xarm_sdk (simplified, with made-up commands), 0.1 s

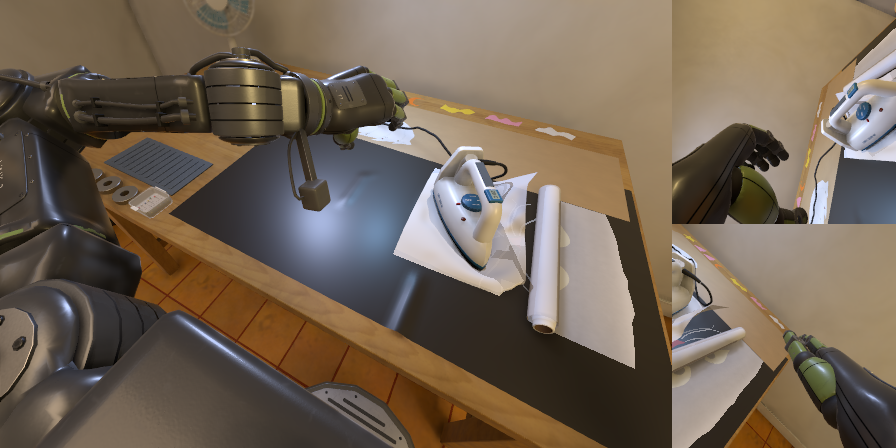R 499 -402 959, 26 7 -96, 93 25 27, 30, tips 55 104 74, 27 143 97, 4 154 102, -18 145 97, -39 120 89. L 447 170 1022, 65 13 -75, -60 69 -41, 57, tips 15 -11 124, 21 -83 125, 4 -83 125, -12 -84 122, -28 -85 109. Head 29 50. Camera 88 36 1256, 56 31 -77, 48 -88 0
right.set_servo_cartesian([499.4, -401.5, 959.0, 164.2, -0.1, 105.1])
right.set_gripper_position(262)
right.move_thumb(55.3, 103.8, 74.1)
right.move_index(26.6, 143.4, 96.7)
right.move_middle(4.3, 153.5, 102.0)
right.move_ring(-17.6, 145.1, 97.5)
right.move_little(-38.9, 119.9, 89.2)
left.set_servo_cartesian([447.3, 169.7, 1021.6, -151.4, 31.5, -122.8])
left.set_gripper_position(507)
left.move_thumb(14.6, -10.6, 124.4)
left.move_index(20.6, -82.7, 125.1)
left.move_middle(4.5, -83.1, 125.0)
left.move_ring(-12.4, -83.9, 121.6)
left.move_little(-27.6, -85.5, 109.2)
head.move(28.5, 50.4)

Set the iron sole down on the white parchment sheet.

finish()
